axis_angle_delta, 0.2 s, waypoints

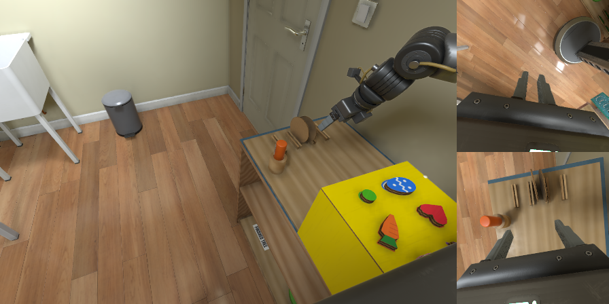R 545 -512 223, 41 5 -91, 12 -99 0, 86. L 435 367 349, 0 0 -100, -87 -49 0, 20. Base. Head -18 47. Camera 126 -24 673, 65 -21 -73, -31 -95 0

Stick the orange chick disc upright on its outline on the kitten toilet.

right position: -0.1 -0.1 0.0; rotation: 0.55 -0.83 0.06 0.1
left position: 0.1 -0.1 0.0; rotation: 0.92 0.37 -0.15 0.1
base: 0.0 0.0 1.9
